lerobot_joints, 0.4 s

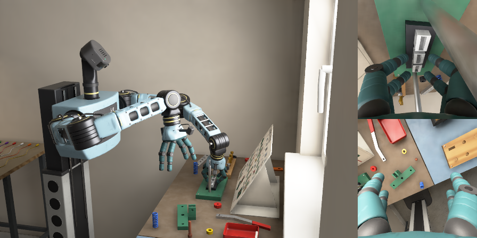R joints 106 45 -87 97 -87 100 -18, 512 -200 1062, 16 -6 -98, -34 -94 0, 112, tips 19 -66 131, 19 66 131, -19 66 131, -19 -66 131. L joints 90 20 -113 63 -87 93 -126, 528 214 834, -20 36 -91, -97 -22 13, 33, tips 19 26 131, 19 -23 130, -19 -20 130, -19 21 130. Torso joints 660. Base. Camera 987 -1453 1581, -34 90 -26, 94 34 -2
{"right_j1.pos": 105.8, "right_j2.pos": 44.5, "right_j3.pos": -87.1, "right_j4.pos": 96.7, "right_j5.pos": -86.8, "right_j6.pos": 99.5, "right_j7.pos": -17.9, "right_grip.pos": 100, "right_thumb_x.pos": 18.6, "right_thumb_y.pos": -66.0, "right_thumb_z.pos": 131.1, "right_index_x.pos": 18.6, "right_index_y.pos": 65.9, "right_index_z.pos": 131.1, "right_middle_x.pos": -18.6, "right_middle_y.pos": 65.9, "right_middle_z.pos": 131.1, "right_ring_x.pos": -18.6, "right_ring_y.pos": -66.0, "right_ring_z.pos": 131.1, "left_j1.pos": 89.8, "left_j2.pos": 19.9, "left_j3.pos": -112.6, "left_j4.pos": 63.4, "left_j5.pos": -87.5, "left_j6.pos": 92.7, "left_j7.pos": -126.0, "left_grip.pos": 30, "left_thumb_x.pos": 18.6, "left_thumb_y.pos": 26.3, "left_thumb_z.pos": 130.8, "left_index_x.pos": 18.6, "left_index_y.pos": -23.1, "left_index_z.pos": 130.3, "left_middle_x.pos": -18.6, "left_middle_y.pos": -20.3, "left_middle_z.pos": 129.7, "left_ring_x.pos": -18.6, "left_ring_y.pos": 20.6, "left_ring_z.pos": 129.6, "t1.pos": 660.2, "forward.pos": 0.0, "left.pos": 0.0, "turn_left.pos": 0.0}

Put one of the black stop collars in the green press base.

{"right_j1.pos": 105.8, "right_j2.pos": 44.6, "right_j3.pos": -87.0, "right_j4.pos": 96.9, "right_j5.pos": -86.8, "right_j6.pos": 99.6, "right_j7.pos": -17.8, "right_grip.pos": 100, "right_thumb_x.pos": 18.6, "right_thumb_y.pos": -65.8, "right_thumb_z.pos": 131.2, "right_index_x.pos": 18.6, "right_index_y.pos": 65.7, "right_index_z.pos": 131.2, "right_middle_x.pos": -18.6, "right_middle_y.pos": 65.7, "right_middle_z.pos": 131.2, "right_ring_x.pos": -18.6, "right_ring_y.pos": -65.7, "right_ring_z.pos": 131.2, "left_j1.pos": 94.1, "left_j2.pos": 24.9, "left_j3.pos": -110.2, "left_j4.pos": 70.6, "left_j5.pos": -85.3, "left_j6.pos": 94.9, "left_j7.pos": -122.3, "left_grip.pos": 30, "left_thumb_x.pos": 18.6, "left_thumb_y.pos": 25.4, "left_thumb_z.pos": 130.9, "left_index_x.pos": 18.6, "left_index_y.pos": -25.9, "left_index_z.pos": 131.2, "left_middle_x.pos": -18.6, "left_middle_y.pos": -25.2, "left_middle_z.pos": 130.7, "left_ring_x.pos": -18.6, "left_ring_y.pos": 25.0, "left_ring_z.pos": 130.8, "t1.pos": 660.3, "forward.pos": 0.0, "left.pos": 0.0, "turn_left.pos": 0.0}
